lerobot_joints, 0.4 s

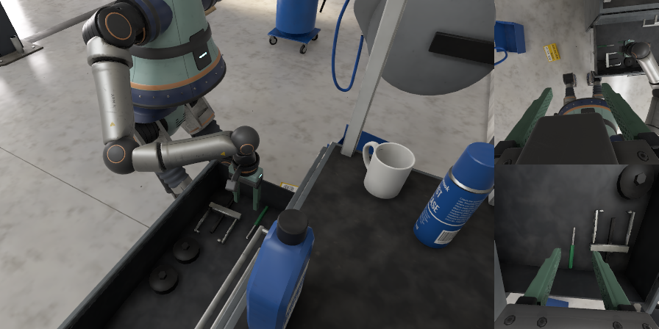R joints 33 38 -43 97 49 -97 -53, 428 -243 164, 1 0 -100, -100 -1 -1, 50. L joints 147 -3 -119 41 150 -115 43, 409 35 712, 0 0 -100, 0 -100 0, 80. Torso joints 288. Camera 714 -739 885, -35 61 -71, 87 49 -1
{"right_j1.pos": 32.8, "right_j2.pos": 38.5, "right_j3.pos": -42.6, "right_j4.pos": 97.2, "right_j5.pos": 49.2, "right_j6.pos": -96.9, "right_j7.pos": -53.3, "right_grip.pos": 63, "left_j1.pos": 146.9, "left_j2.pos": -3.2, "left_j3.pos": -119.5, "left_j4.pos": 41.0, "left_j5.pos": 150.0, "left_j6.pos": -115.2, "left_j7.pos": 42.7, "left_grip.pos": 100, "t1.pos": 288.4}

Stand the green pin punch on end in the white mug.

{"right_j1.pos": 31.2, "right_j2.pos": 37.5, "right_j3.pos": -43.7, "right_j4.pos": 92.4, "right_j5.pos": 47.3, "right_j6.pos": -92.0, "right_j7.pos": -55.2, "right_grip.pos": 33, "left_j1.pos": 146.8, "left_j2.pos": -3.3, "left_j3.pos": -119.5, "left_j4.pos": 40.8, "left_j5.pos": 150.0, "left_j6.pos": -115.3, "left_j7.pos": 42.7, "left_grip.pos": 100, "t1.pos": 288.3}
